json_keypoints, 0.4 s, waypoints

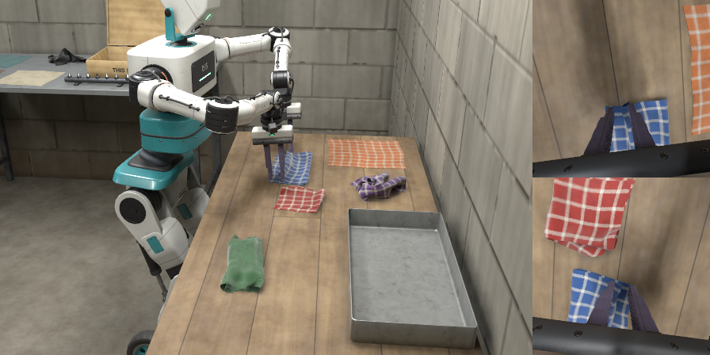R 411 -59 24, 9 2 -100, -98 -18 -9, 28. L 380 180 24, 8 1 -100, 98 18 8, 28. Base. Camera 914 -1910 876, -25 88 -41, 96 28 0
{"right": {"points": [400.3, -61.7, 143.9, 434.4, -54.8, 26.5, 387.2, -63.5, 22.2]}, "left": {"points": [370.1, 178.9, 143.6, 403.5, 184.6, 26.0, 356.3, 176.0, 22.0]}, "base": [0.0, 0.0, 0.000]}

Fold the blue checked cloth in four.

{"right": {"points": [393.5, -62.1, 143.2, 425.6, -56.4, 25.3, 378.3, -65.0, 21.8]}, "left": {"points": [360.7, 177.2, 143.8, 393.1, 182.7, 25.9, 345.8, 174.2, 22.3]}, "base": [0.1, 0.0, 0.000]}
